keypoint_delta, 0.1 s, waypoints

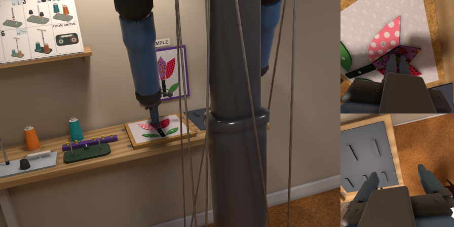R 339 472 1609, 0 100 0, 96 0 27, 94. L -133 572 1461, 0 100 1, 32 0 95, 10. Base. Camera 614, -4 35 94, 99 10 0

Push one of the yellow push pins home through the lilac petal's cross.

R499501503500499500500499500 L500513501497500489503500508 B500500500
